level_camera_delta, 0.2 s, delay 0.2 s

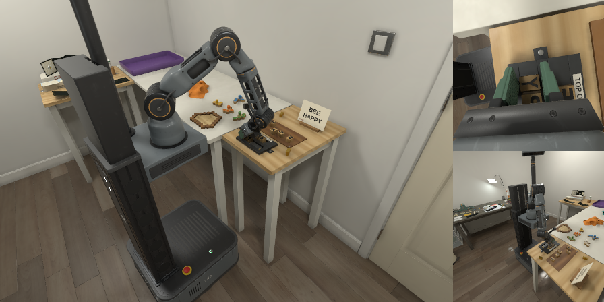R 55 666 1039, -39 74 55, 81 0 58, 36. Base. Camera 702, -3 59 80, 100 5 0

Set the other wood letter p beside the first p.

R506476501500497497499 B500500500
